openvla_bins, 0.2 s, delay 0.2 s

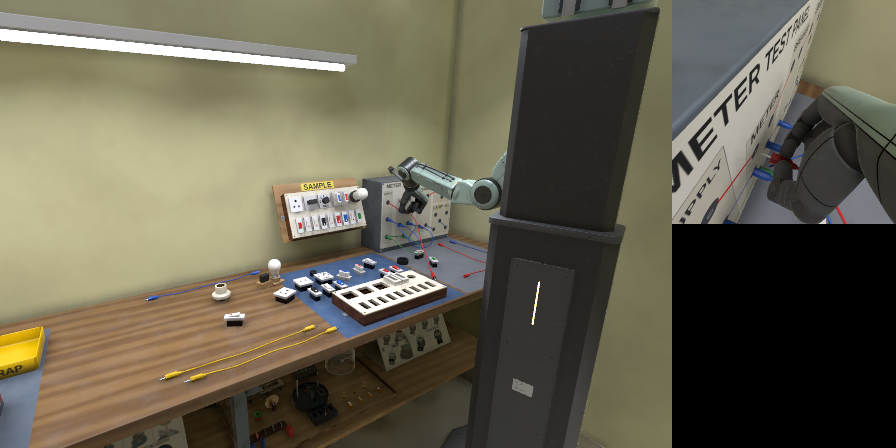R 307 -43 1603, -28 82 51, 83 -6 56, 0, tips 23 42 128, 25 66 131, 8 53 78, -13 51 69. Base. Camera 551, 0 -96 -26

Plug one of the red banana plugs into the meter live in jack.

126 127 130 128 128 128 0 128 128 128 128 128 128 128 128 128 128 128 128 128 128 128
